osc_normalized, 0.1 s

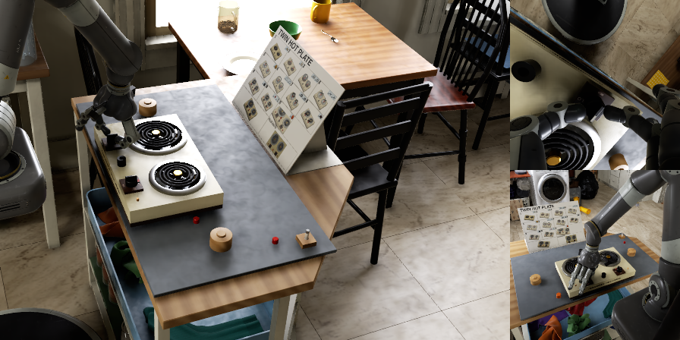R 390 152 954, -8 17 -98, -48 85 19, 24, tips 0 -25 157, 30 96 176, 0 22 159, -30 97 176. Base. Camera -41 -1405 2050, 40 70 -59, 89 -45 8

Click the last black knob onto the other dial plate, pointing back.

[0.000, 0.000, 0.025, 0.000, 0.000, 0.000, 0.89, 0.000, 0.000, 0.000, 0.000, 0.000, 0.000, 0.000, 0.000, 0.000, 0.000, 0.000, 0.000, 0.000, 0.000, 0.000]
